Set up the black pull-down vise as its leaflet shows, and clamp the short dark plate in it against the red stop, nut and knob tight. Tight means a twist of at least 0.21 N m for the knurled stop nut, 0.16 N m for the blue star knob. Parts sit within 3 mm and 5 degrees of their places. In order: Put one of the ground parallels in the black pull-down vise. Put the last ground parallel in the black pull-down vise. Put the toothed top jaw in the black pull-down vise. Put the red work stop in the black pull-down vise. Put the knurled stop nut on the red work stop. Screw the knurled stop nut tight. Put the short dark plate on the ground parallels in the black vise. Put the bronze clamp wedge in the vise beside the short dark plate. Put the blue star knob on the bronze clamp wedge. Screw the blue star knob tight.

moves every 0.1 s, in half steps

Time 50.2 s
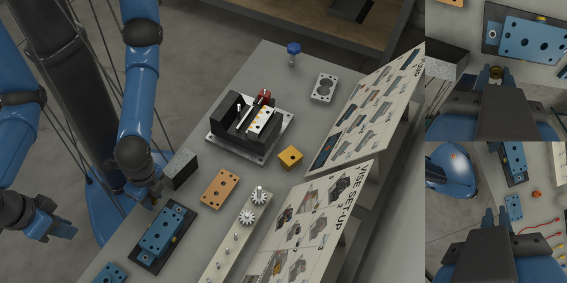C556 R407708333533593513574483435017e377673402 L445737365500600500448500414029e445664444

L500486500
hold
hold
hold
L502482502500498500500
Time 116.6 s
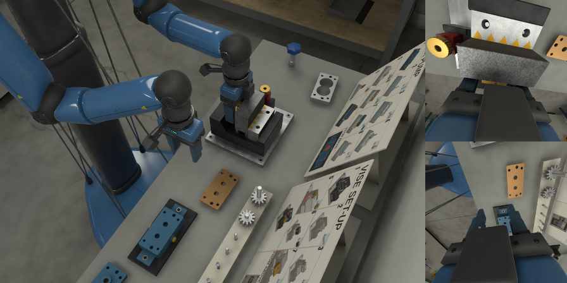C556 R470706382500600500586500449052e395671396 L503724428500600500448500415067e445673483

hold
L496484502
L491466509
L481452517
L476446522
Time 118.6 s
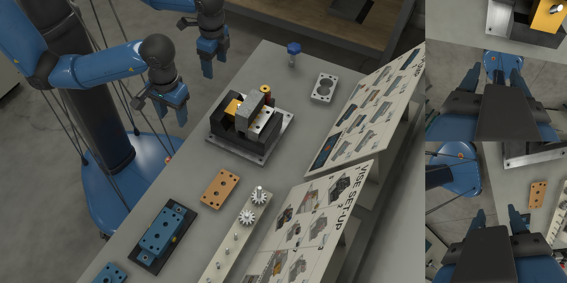C556 R461706408500600500586500449052e386671421 L488712460501600500448500414067e432672512

B479512501
B490506500
hold
hold
hold
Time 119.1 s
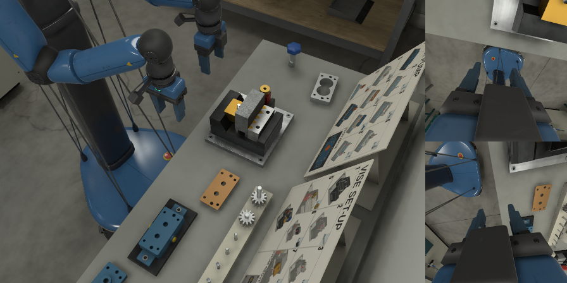C556 R459706413500600500586500449052e383671427 L486712464500600500448500414067e430672518

hold
hold
hold
hold
hold
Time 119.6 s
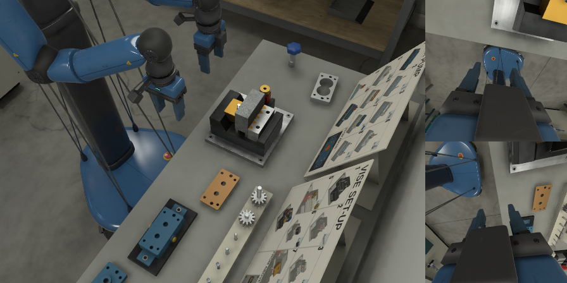C556 R459706414500600500586500449052e384671427 L486712465500600500448500414067e430672518

hold
R491498491500500498500 L514498505500498500500
R479494486 L529496514500494500503
R470494480 L552498526500488500500
R468496476 L573502535500484500500
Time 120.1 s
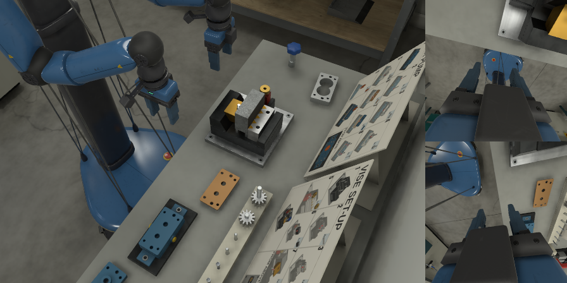C556 R455705411501600500586499449052e380671427 L492712468500600500453500412067e432673516

R474504480 L589506540500480500500
R485506485 L597508543500478500495
R493504492498500502500 L601508543502478500500
L602508545502478500500
L602508547500478498505
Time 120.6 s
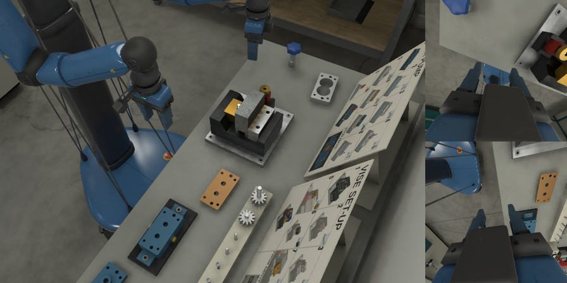C556 R451706407501600500586499449052e377672428 L521714481499600500473500404065e447672509

L600508547500478498500
L600508545502478498500
R500500500 L597508543502480498500
L587512536500482498500
L570514529500484500500
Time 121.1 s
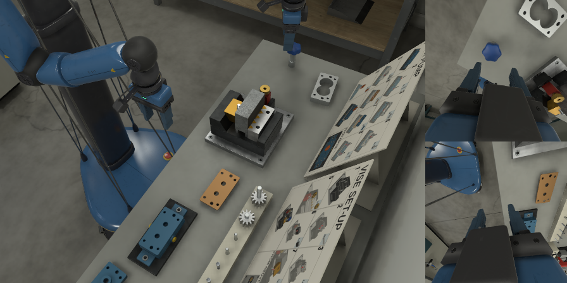C556 R451706407501600499586499449052e377672428 L545717491499600500490500400065e467666507

L546514521500490500500
L525510510500494498500
L508504503
hold
hold
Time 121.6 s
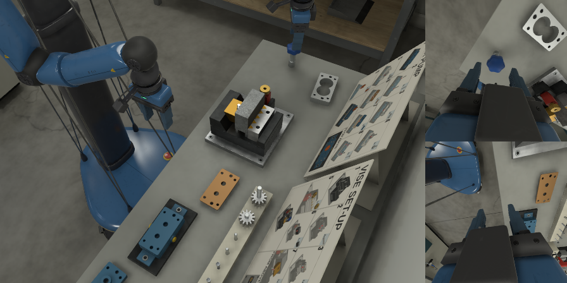C556 R451706407501600499586499449052e377672428 L552719494500600500496500400065e473663508

hold
hold
hold
L500508500
L498518500
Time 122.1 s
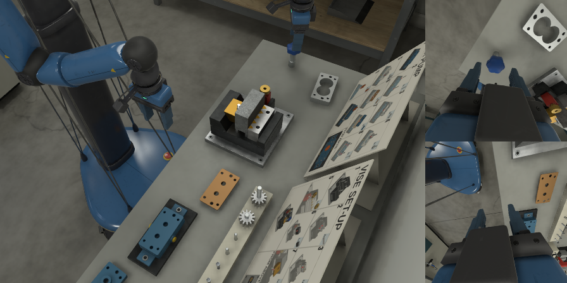C556 R451706407501600499586499449052e377672428 L552721494500600500496500400065e473663508

L498534502
L500546502
L500546500
L500542500
L500530500
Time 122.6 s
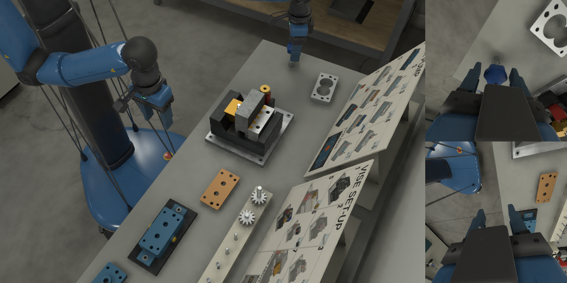C556 R451706407501600499586499449052e377672428 L552732494499600500496500400065e474663508

L500516500
hold
hold
L500500500500500498460
L500500500500500498460
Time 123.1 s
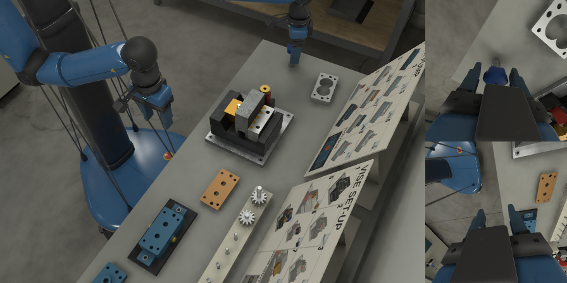C556 R451706407501600499586499449052e377672428 L552734494500600500496500400065e474663507

L500500500500500500460
L498500500500500500460
L498498500500500500460
L500498500500500500490
L500498500500500500490
L500492500500500500490
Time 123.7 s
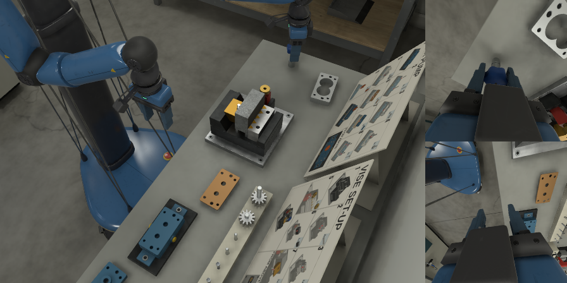C556 R451706407501600499586499449052e377672428 L552734494500600500496500400047e473663508

L500482500
L500468500
L498458500
L498460500
L500468500
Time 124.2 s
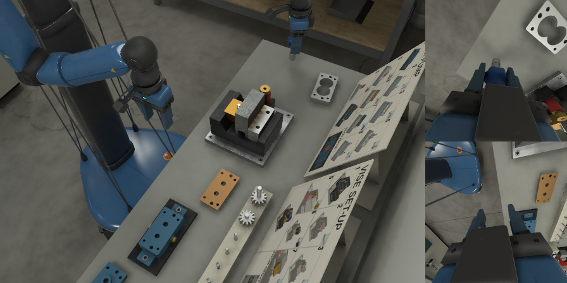C556 R451706407501600499586499449052e377672428 L552725494501600500496500400047e472664508

L500482500
hold
hold
L498484500
L494464496500496500500
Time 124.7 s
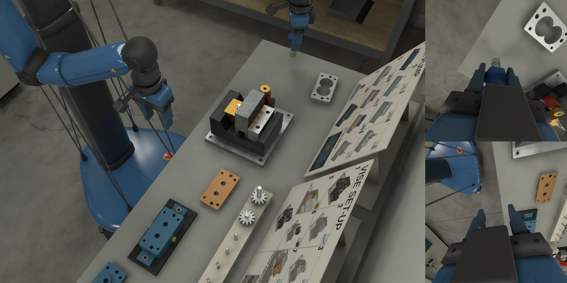C556 R451706407501600499586499449052e377672428 L552722494500600500496500400047e472664508

L481442489500486500500
L464426481500474500500
L444430470500460498500
L425444459498446498500
L412462450496434498500
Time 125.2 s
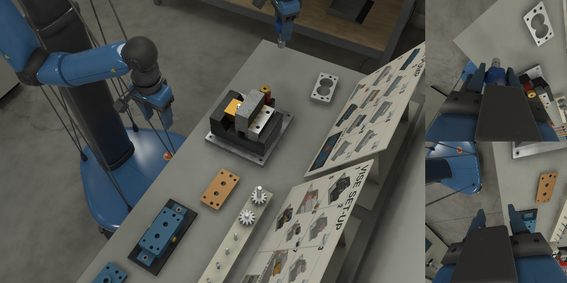C556 R451706407501600499586499449052e377672428 L537705486503600499532498405047e463667507

L408478443496428498500
L409488434496424498500
L414492428494422500500
L428492417492420503500
L441492408494420502500
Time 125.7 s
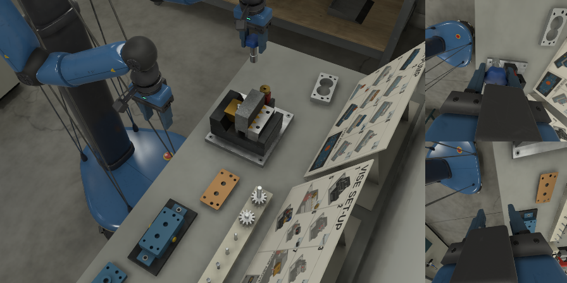C556 R451706407501600499586499449052e377672428 L515701467505600498587495451047e448671506

L454492399494422504500
L464494394494424504500
L470492392494424504500
L472492392496426504500
L475498402498434504500
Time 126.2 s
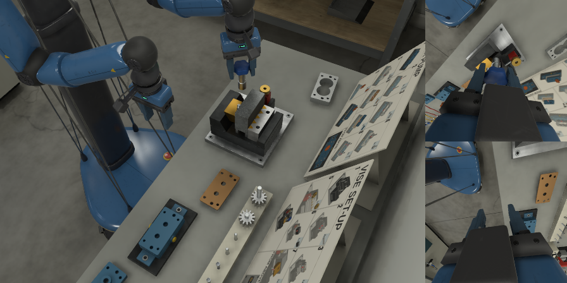C556 R451706407501600499586499449052e377672428 L506700438503600497598497520047e452669496

L478504417498444504500
L486506443502462506500
L494506468504480506500
L499502486
L500500496500498500500
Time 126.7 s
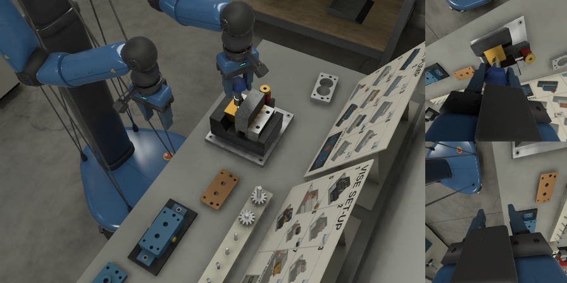C556 R451706407501600499586499449052e377672428 L504701427500600500590500543047e456666487

hold
hold
hold
L500498500
hold
L502502500
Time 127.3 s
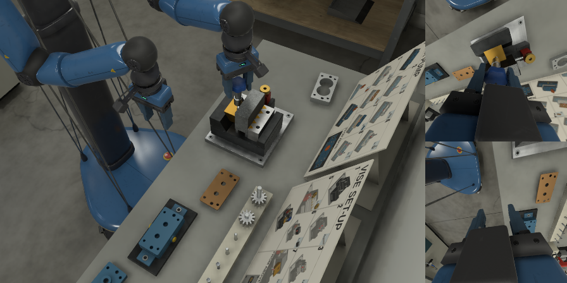C556 R451706407501600499586499449052e377672428 L503701427500600500590500543047e456666487

L504506498
L504508498500500502500
L502510500
L502512500
L500510500
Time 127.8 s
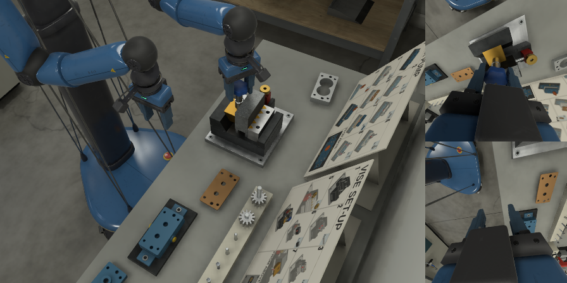C556 R451706407501600499586499449052e377672428 L504705427499600500590501543047e456666487

L500506500
L500504500
hold
hold
hold
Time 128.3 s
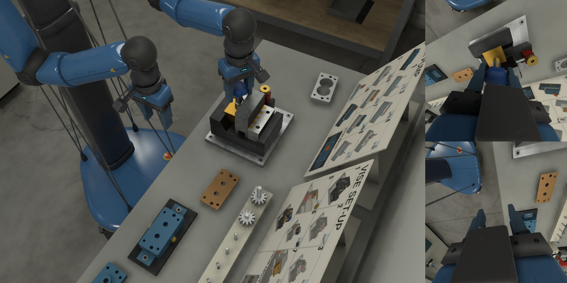C556 R451706407501600499586499449052e377672428 L504706427499600500590501543047e456666487

L502498498500548498500
L502498498500598498500
L502498498500616500500
L502498498500616500500
L502498498498616500500
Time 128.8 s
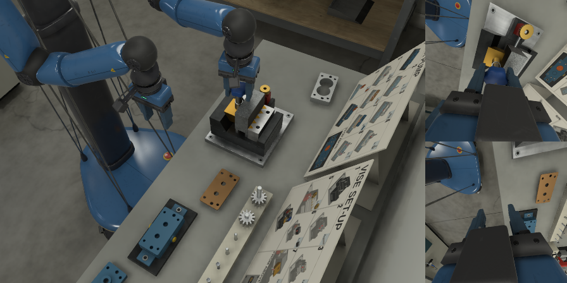C556 R451706407501600499586499449052e377672428 L504706427500600501590501456047e456666487

L502498498498618500500
L502498498500618500500
L502498498500618498500
L502498498500618500500
L500498498500618500500
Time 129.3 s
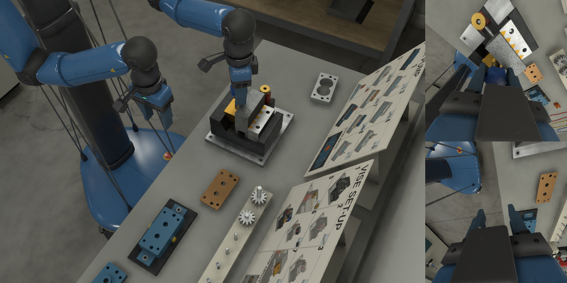C556 R451706407501600499586499449052e377672428 L504706427500600501510501401047e456666487

L500498500500616500500
L500498500500616500500
L500498500500616500500
L500498500500616500500
L500498500500616500500
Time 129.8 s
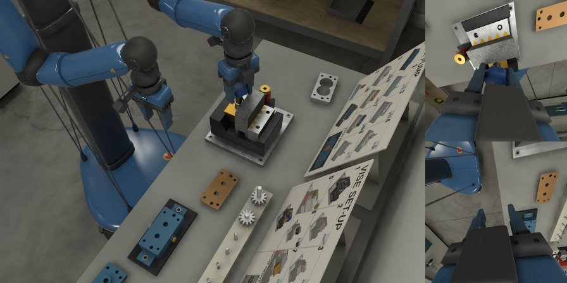C556 R451706407501600499586499449052e377672428 L504706427501600500410501456047e455666487

L500498500500616500500
L500498500500616500500
L500498500500616500500
L502498500500616500500
L502498500500616500500
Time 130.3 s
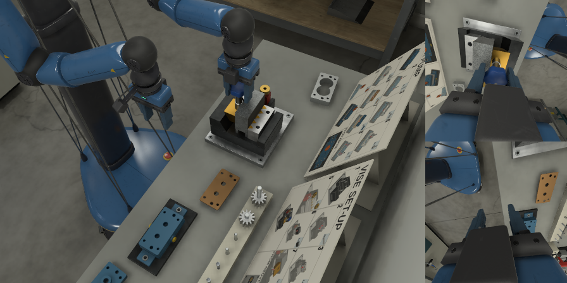C556 R451706407501600499586499449052e377672428 L504706427501600499414501552047e455666488

L502498500500616500500
L502498500500616500500
L502498500500616500500
L502498500500616500500
L502498500500616500500
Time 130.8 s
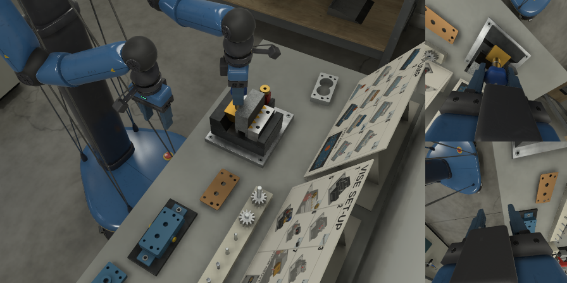C556 R451706407501600499586499449052e377672428 L504706427500600499519501598047e455666488

L502498500500608500500
L502498500500566500500
L502498500500524500500
hold
hold
L502500500500498500514
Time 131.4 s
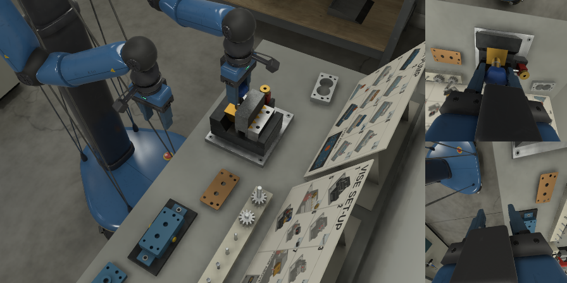C556 R451706407501600499586499449052e377672428 L504706427499600499557501582047e456666488

L502500500500498500508
hold
hold
L500500500502492500500
L500498500502450500500
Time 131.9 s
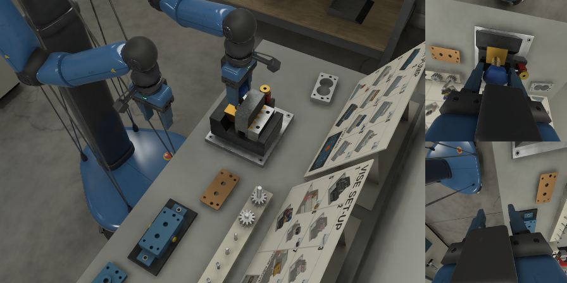C556 R451706407501600499586499449052e377672428 L504706427499600500550500586055e456666487

L498498500500406500500
L498498500500388500500
L500500500500384500500
L500500500500384500500
L500498500500384500500
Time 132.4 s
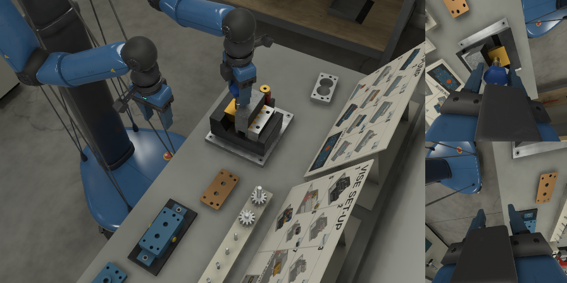C556 R451706407501600499586499449052e377672428 L504706427500600499448500586055e456666487

L500498500500384500500
L500500500500384500500
L500500500500384500500
L500498500500384500500
L500498500500384500500
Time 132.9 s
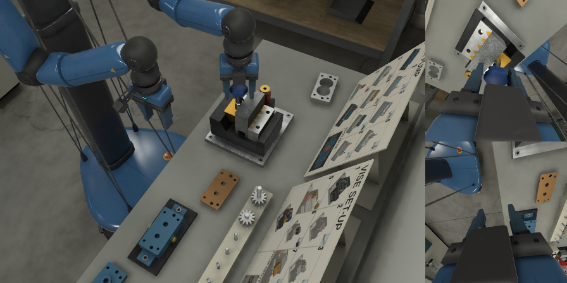C556 R451706407501600499586499449052e377672428 L504706427501600499400500492055e456666487

L500500500500384500500
L500500500500384500500
L500500500500384500500
L498500502500384500500
L498498502500384500500
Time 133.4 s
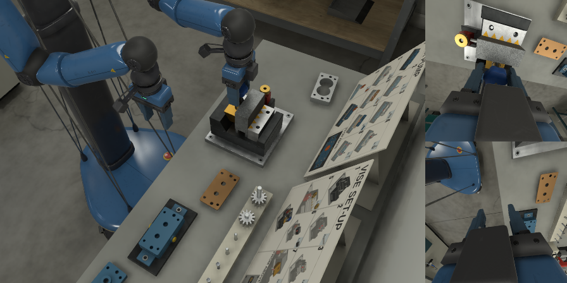C556 R451706407501600499586499449052e377672428 L504706427501600500453501412055e456666487

L500498500500384500500
L500500500500384500500
L500500500500384500500
L500500500500386500500
L500500500500384500500
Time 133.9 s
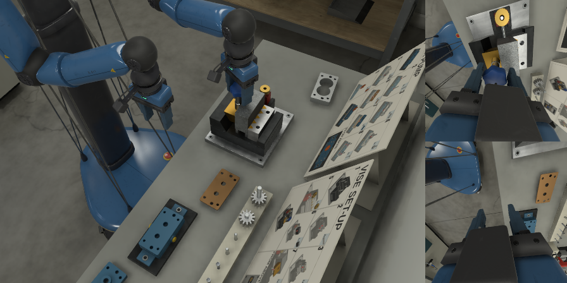C556 R451706407501600499586499449052e377672428 L504706427500600501557501418055e456666487

L498500500500384500500
L498498500500384500500
L500498500500384500500
L500500500500384500500
L500500500500392500500
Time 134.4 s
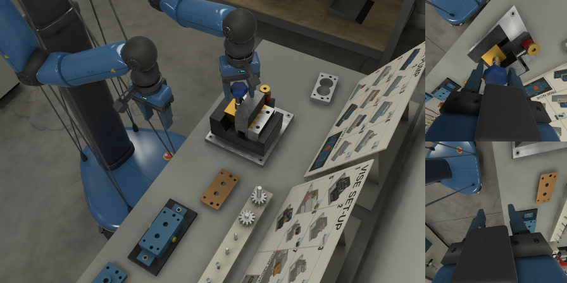C556 R451706407501600499586499449052e377672428 L504706427499600500599501515055e456666487

L500500502500434498500
L500498500500478498500
L498500500500496500500
hold
L500500500
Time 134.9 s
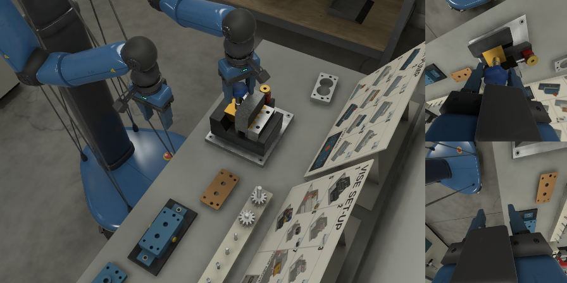C556 R451706407501600499586499449052e377672428 L504706427499600500590500544055e456666487

L500498500500502500460
L500498500500500500460
L500500500500500500460
L500500500500500500460
L500500500500508500490
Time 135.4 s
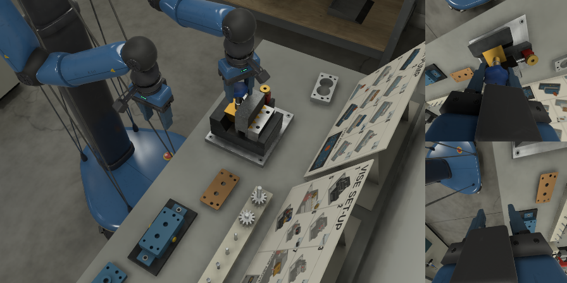C556 R451706407501600499586499449052e377672428 L504706427499600500590500543047e456666487

L500500500500550500490
L500500502500594500490
L500500502500612500500
L502500502500614500500
L502500502500616500500
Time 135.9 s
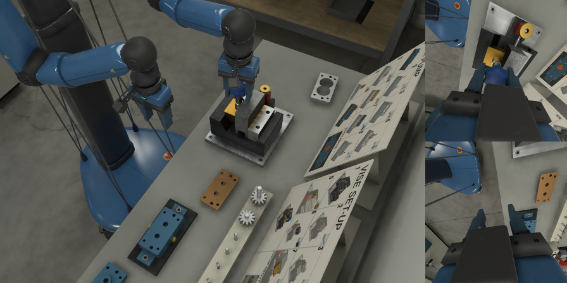C556 R451706407501600500586499449052e377672428 L504706427500600501589500455047e456666487

L502500500500616500500
L502500500500616500500
L502500500500616500500
L502500500500616500500
L502500500500616500500
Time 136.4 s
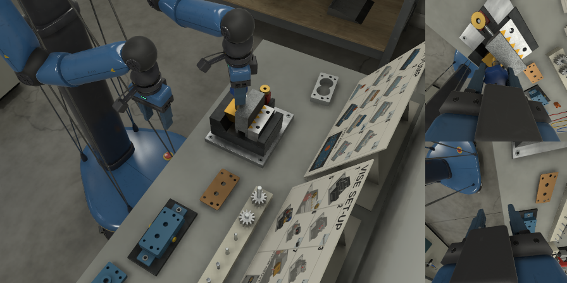C556 R451706407501600499586499449052e377672428 L504706427501600500499500400047e455666487

L504500500500616500500
L504500500500616500500
L504500500500616500500
L502500500500616500500
L502500498500616500500
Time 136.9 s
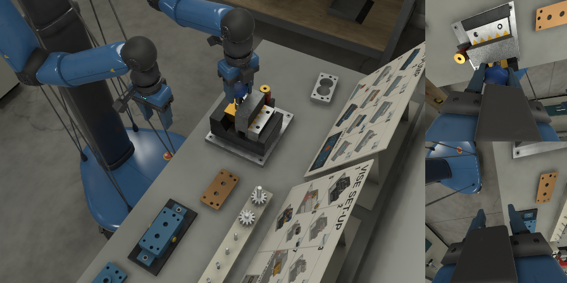C556 R451706407501600499586499449052e377672428 L504706427501600500410500456047e455666488

L502500498500616500500
L502500498500616500500
L502500498500616500500
L502500498500616500500
L502500498500616500500
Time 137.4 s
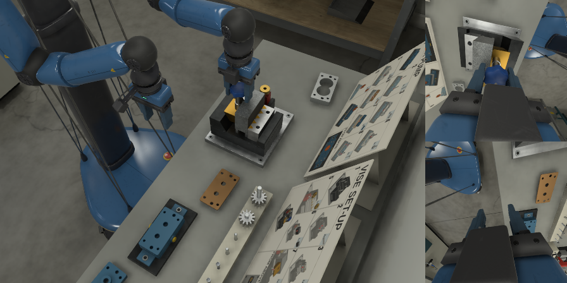C556 R451706407501600499586499449052e377672428 L504706427500600500420500561047e455666488

L500500498500616500500
L500500498500616500500
L500500498500616500500
L500500498500616500500
L500500500500616500500
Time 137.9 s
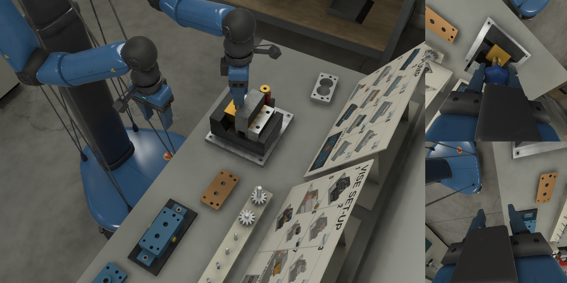C556 R451706407501600499586499449052e377672428 L504706427500600500519500598047e456666487

L500500500500608500500
L500500500500568500500
hold
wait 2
L500500500500500500514
L500500500500500500508
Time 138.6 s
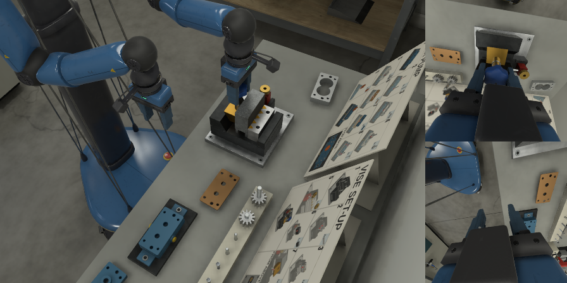C556 R451706407501600499586499449052e377672428 L504706427500600500556500583047e456666487

hold
hold
hold
hold
L500500500500474500500
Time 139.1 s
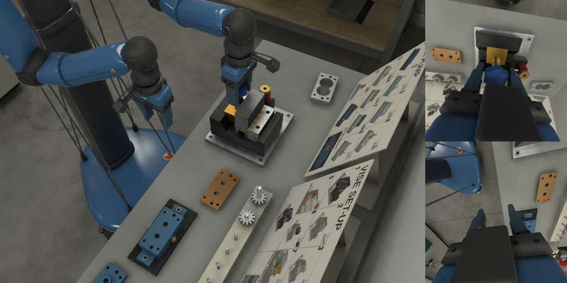C556 R451706407501600499586499449052e377672428 L504706427500600500554500584055e456666487

L500500500500426500500
L500498500500394500500
L500498500500386500500
L498500500500384500500
L498500500500384500500
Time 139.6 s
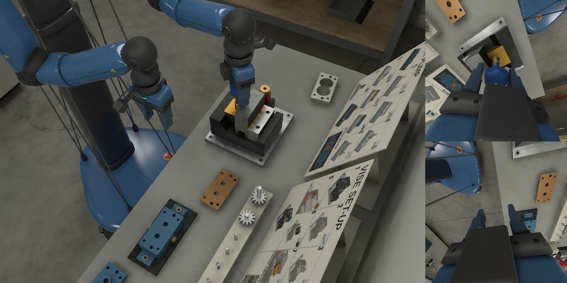C556 R451706407501600499586499449052e377672428 L504706427500600499468501595055e456666487

L500500500500384500500
L500500500500384500500
L500498500500384500500
L500498500500386500500
L500500500500384500500
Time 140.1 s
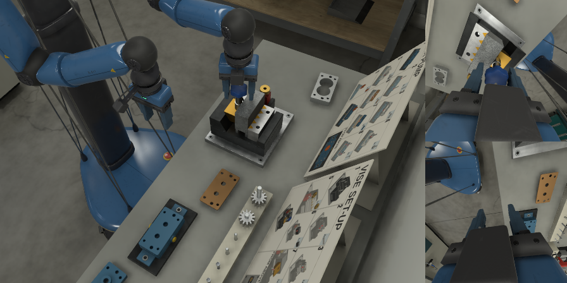C556 R451706407501600499586499449052e377672428 L504706427501600500401501514055e455666487

L500500502500384500500
L500500502500384500500
L500500500500384500500
L500498500500384500500
L500498500500384500500
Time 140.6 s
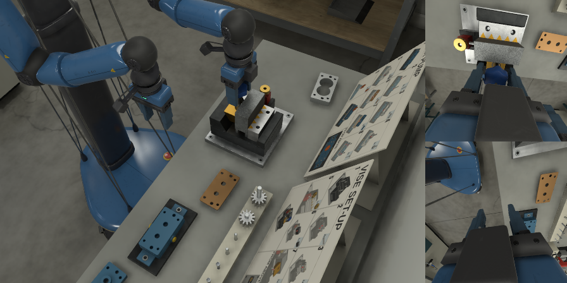C556 R451706407501600499586499449052e377672428 L504706427501600500453501412055e456666487

L500500500500384500500
L498500500500384500500
L498500500500386500500
L500500500500384500500
L500500502500384500500
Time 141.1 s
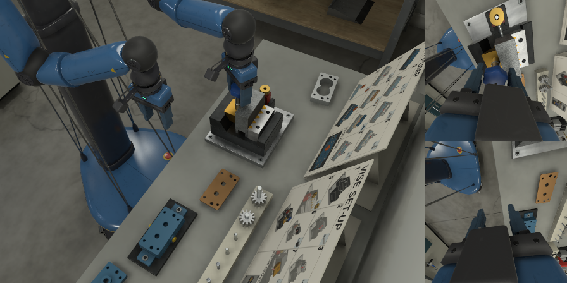C556 R451706407501600499586499449052e377672428 L504706427500600501558501418055e456666487

L500498502500384500500
L500498500500384500500
L500500500500384500500
L498500500500384498500
L498500500500384498500
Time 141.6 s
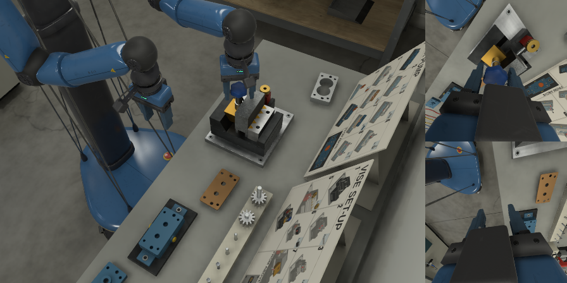C556 R451706407501600499586499449052e377672428 L504706427500600500599500515055e456666487

L500500500500412500500
L500500500500458500500
hold
hold
L500498500500500500460
L500498500500500500460
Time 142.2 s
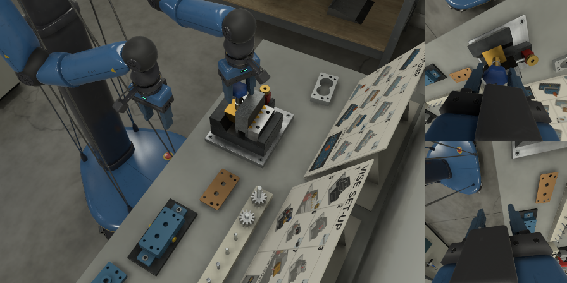C556 R451706407501600499586499449052e377672428 L504706427500600500590500544055e456666487

L500500500500500500460
L500500500500500500460
L500500500500500500490
L500500500500500500490
L500500500500508500490
L500500502500550500500
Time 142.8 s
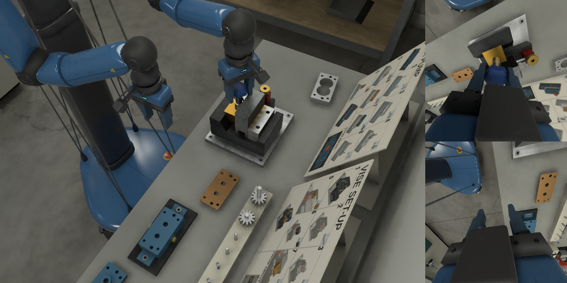C556 R451706407501600499586499449052e377672428 L504706427500600500590500543047e456666487

L500500502500594500500
L500500502500612500500
L502500502500616500500
L502500502500616500500
L502500502500616500500
